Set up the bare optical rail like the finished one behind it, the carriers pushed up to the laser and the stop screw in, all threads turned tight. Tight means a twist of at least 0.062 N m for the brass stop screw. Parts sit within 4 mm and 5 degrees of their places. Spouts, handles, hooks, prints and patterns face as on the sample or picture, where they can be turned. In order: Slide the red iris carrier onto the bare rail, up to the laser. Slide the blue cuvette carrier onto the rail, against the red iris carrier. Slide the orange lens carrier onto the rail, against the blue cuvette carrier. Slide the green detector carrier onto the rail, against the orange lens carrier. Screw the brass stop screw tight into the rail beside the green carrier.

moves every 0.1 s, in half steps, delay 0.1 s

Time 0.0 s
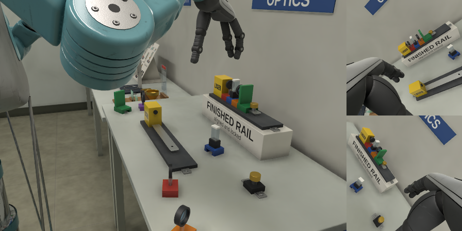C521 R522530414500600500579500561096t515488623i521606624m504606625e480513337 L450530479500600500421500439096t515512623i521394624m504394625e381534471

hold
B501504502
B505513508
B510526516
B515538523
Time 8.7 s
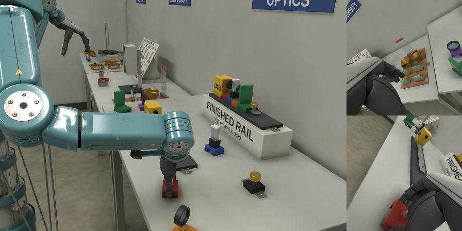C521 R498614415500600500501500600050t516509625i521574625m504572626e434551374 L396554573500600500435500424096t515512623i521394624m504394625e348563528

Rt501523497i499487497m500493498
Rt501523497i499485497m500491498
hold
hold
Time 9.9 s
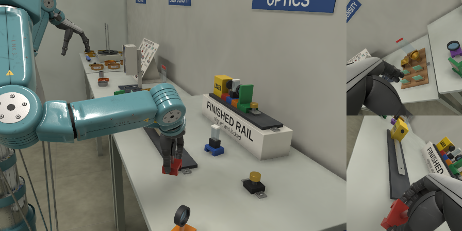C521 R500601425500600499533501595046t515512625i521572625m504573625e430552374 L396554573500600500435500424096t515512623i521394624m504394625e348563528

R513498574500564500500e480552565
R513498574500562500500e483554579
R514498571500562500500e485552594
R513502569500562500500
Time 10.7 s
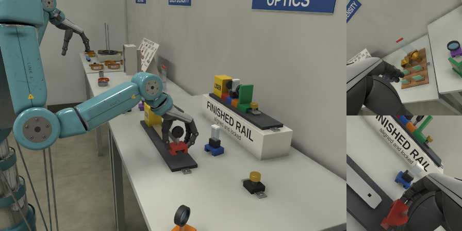C521 R505604454499600500593501537046t515512625i521572625m504573625e424570405 L396554573500600500435500424096t515512623i521394624m504394625e348563528

R500518500
R499506498500500500500
hold
hold
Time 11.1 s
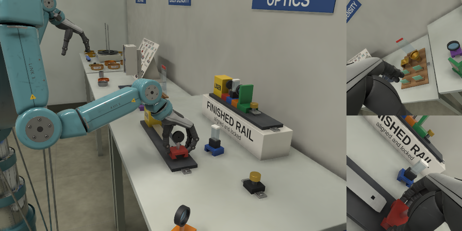C521 R505608455500600500594500533046t515512625i521572625m504573625e423570406 L396554573500600500435500424096t515512623i521394624m504394625e348563528

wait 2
R502508504e505500497
R503516510e509498496
R499514521e511498495
R493506528e508500503
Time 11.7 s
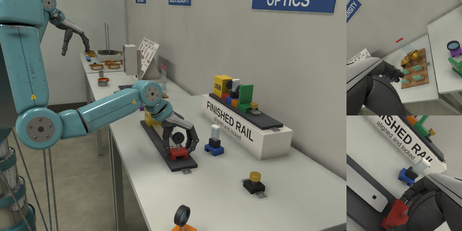C521 R505610456500600499594500533046t515512625i521572625m504573625e424570406 L396554573500600500435500424096t515512623i521394624m504394625e349563528

R490502529e502502514
R489500532e501504520
R484500545e510502515
R479500559e512502521
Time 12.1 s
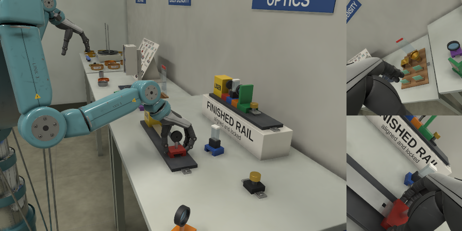C521 R503611462500600500594500533046t515512625i521572625m504573625e425571408 L396554573500600500435500424096t515512623i521394624m504394625e349563528

R475500572e517502527
R471500583500500500500e517502536
R470500585e523500540
R471500587e526498541
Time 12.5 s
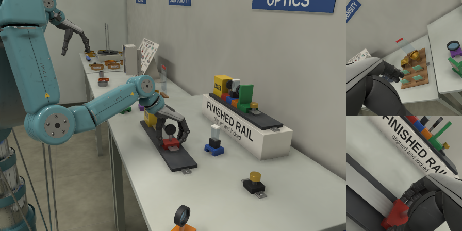C521 R498611476500600499594500533046t515512625i521572625m504573625e428571413 L396554573500600500435500424096t515512623i521394624m504394625e349563528

R472500585500500500500e532496540
R472500585e525496548
R471500583e524494550
R472500580e528490549
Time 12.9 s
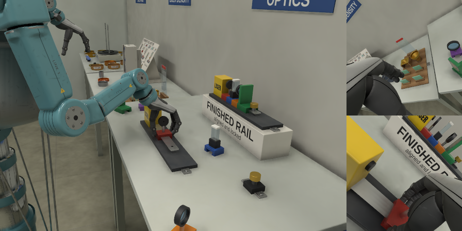C521 R492611494500600499594500533046t515511625i521572625m504573625e433570423 L396554573500600500435500424096t515512623i521394624m504394625e348563528

R479500563e529490537
R486500544e518492529
R491500528e511494519
R493500519e508496512
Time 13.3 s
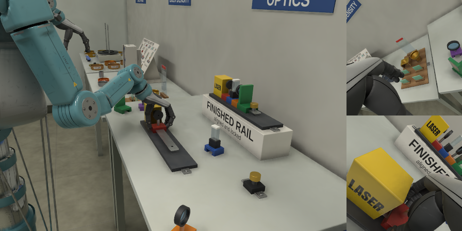C521 R487611508500600499594500533046t515511625i521572625m504573625e438569431 L396554573500600500435500424096t515512623i521394624m504394625e348563528

R495500509e507498505
hold
hold
R500500500t502518498i500489498m500494498
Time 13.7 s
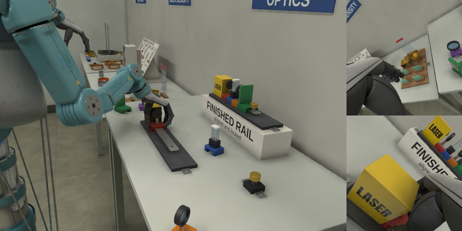C521 R486611510500600499594500533046t515512625i521572625m504573625e440568433 L396554573500600500435500424096t515512623i521394624m504394625e349563528

Rt501506500i500496500m500498500
Rt500499500i500501500m500501500
R500496500t500499500i500501500m500501500
R501480497t500498500i500502500m500502500
R504462494t500498500i500502500m500502500
R508438480t500495500i500507500m500507500
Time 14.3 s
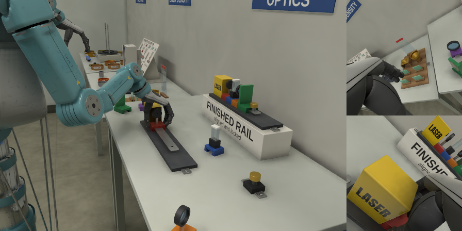C521 R486609510500600499594500533050t515509625i521574626m504574626e440568432 L396554573500600500435500424096t515512623i521394624m504394625e349563528

R514420464500502500500t500492500i500514500m500514500
R528416447500512500500t500488500i500518500m500518500
R542426440498524501500i500514500
R559450438498542501500t500496499m500508499
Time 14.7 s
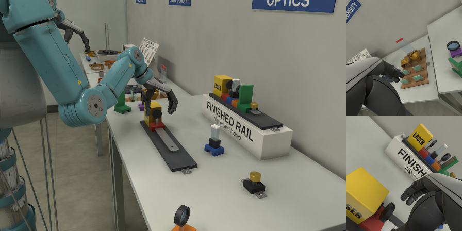C521 R490594503500600500595500530071t515501625i521587626m504587626e443567429 L396554573500600500435500424096t515512623i521394624m504394625e349563528

R573476443500558500500t500501499
R577494448500566500500t500502500e521486525
R578498449500566500500
R580498449499566498500
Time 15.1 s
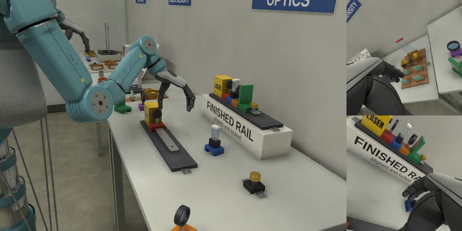C521 R504587491499600500600501493082t515498624i521594626m504595625e447565432 L396554573500600500435500424096t515512623i521394624m504394625e349563528

R578500449499566498500
R578502449499568498500
R575504448499566498500
R571510450499560498500
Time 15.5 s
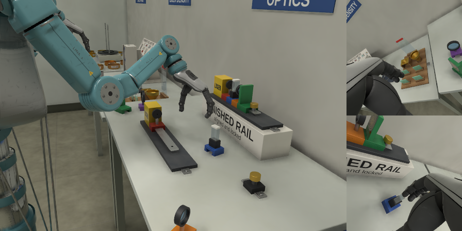C521 R520587480499600500585501447081t515498625i521594626m504595625e453560440 L396554573500600500435500424096t515512623i521394624m504394625e348563528

R565514451499552498500
R546514462499538498500
R529510477499522498500
R513504489500510500500
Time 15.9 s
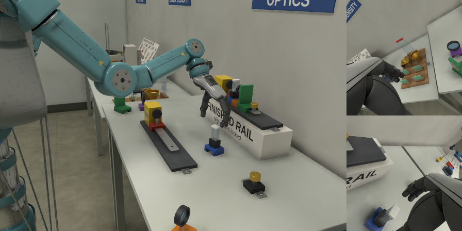C521 R534590471500600500559500419081t515498625i521594626m504595625e461552447 L396554573500600500435500424096t515512623i521394624m504394625e348563528

hold
R500500500
hold
R500504500t500502500i500499500m500497500
R500516500t500504500i500497500m500495501
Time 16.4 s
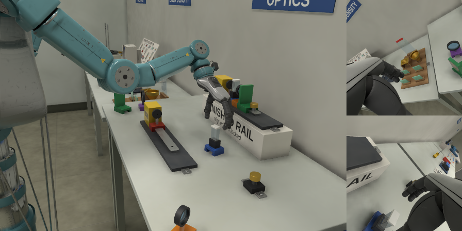C521 R535590469500600500555500416081t515498625i521594626m504595625e462550447 L396554573500600500435500424096t515512623i521394624m504394625e348563528

R500532500m500495501
R500554500t500504500i500497500m500495500
R500574500t500504500i500497500m500495500
R500580500i500497500m500495500
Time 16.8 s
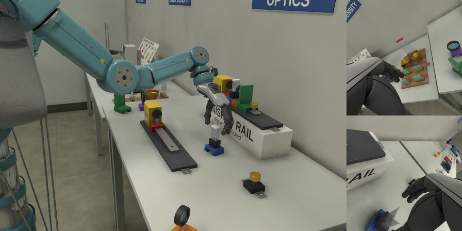C521 R535597469500600500555500417073t515502625i521591626m504590626e462551448 L396554573500600500435500424096t515512623i521394624m504394625e348563528

R500574500t500504500i500497500m500495500
R500554500t500504500i500497500m500495500
R500532500i500497500m500495500
R500514500t500504500i500497500m500495500
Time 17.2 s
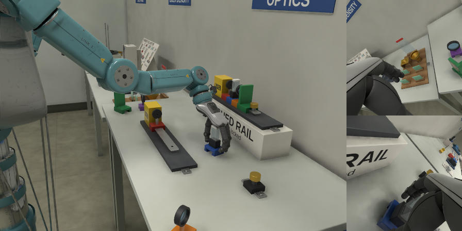C521 R535612469499600500555500416064t515507625i521588626m504584626e462550449 L396554573500600500435500424096t515512623i521394624m504394625e348563528

Rt500504500i500497500m500494500
Ri500497500m500494500
Rt500504500i500497500m500494500
Rt500504500i500496500m500494500
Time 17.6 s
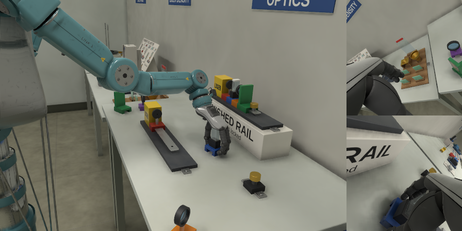C521 R535614469500600500555500417055t515511625i521584626m504577626e462550450 L396554573500600500435500424096t515512623i521394624m504394625e348563528

Rt500499500i500496500m500499500
Ri500496500
Ri500495500
Ri500495500
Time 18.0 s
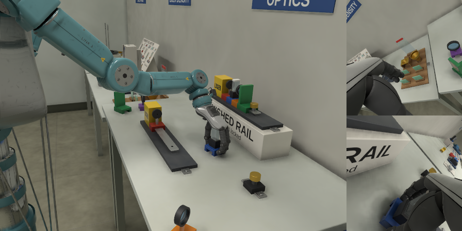C521 R535613469500600500555500417052t515510625i521580626m504575626e462550450 L396554573500600500435500424096t515512623i521394624m504394625e348563528

Ri500494500
Ri500494500
Ri500493500
Rt500506500i500497499m500497499
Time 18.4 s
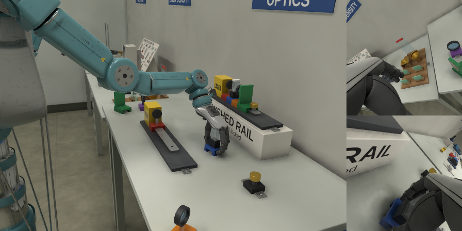C521 R535613469500600500555500417050t515510625i521574626m504575626e462550450 L396554573500600500435500424096t515512623i521394624m504394625e348563528

Rt501515499i500493498m500495498
Rt501523497i500489497m500492498
Rt501523497i500486497
Rt501523496i500485496m501492498
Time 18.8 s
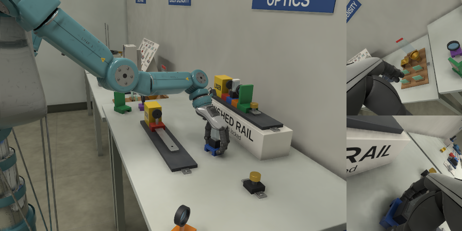C521 R535614469500600500555500417046t515512625i521573625m504573625e462550450 L396554573500600500435500424096t515512623i521394624m504394625e348563528

Rm501491498
hold
Ri499485497
hold
R500498500
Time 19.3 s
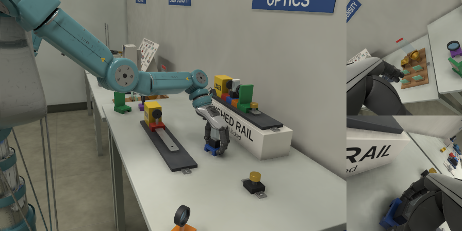C521 R535613469500600500555500417046t515512624i522572625m505573625e462550450 L396554573500600500435500424096t515512623i521394624m504394625e348563528

R500484500
R497466499500494500500
R488450493500478500500
R473444486500462500500e466552430
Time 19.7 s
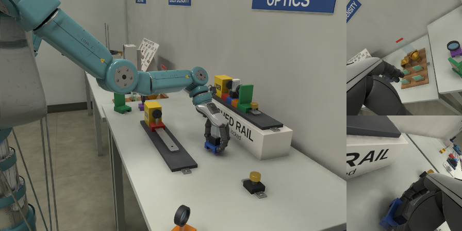C521 R535610469500600500556500417046t515512624i521572626m505573625e461551448 L396554573500600500435500424096t515512623i521394624m504394625e348563528

R459456480500448500500
R451476477500438500500t503523497
R446490475500434500500
R446496475500434500500
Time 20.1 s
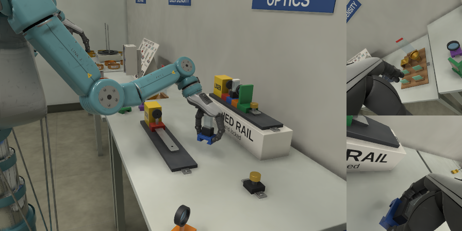C521 R528601465500600500581500442046t515512624i521572626m505573625e452562431 L396554573500600500435500424096t515512623i521394624m504394625e349563528

R448498474500436500500
R449498473501436502500e470496390
R449498476501434502500
R449502476500436500500
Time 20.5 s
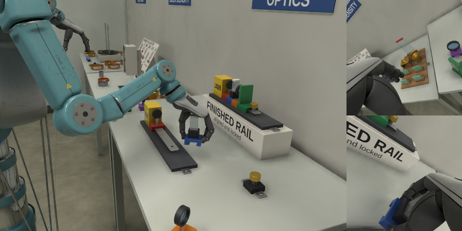C521 R516601460500600500599500486046t516512625i521572626m505572625e444565409 L396554573500600500435500424096t515512623i521394624m504394625e349563528

R451516477500442500500
R459528480501450502500
R476534487501470502500
R493532495500488500500t500524496
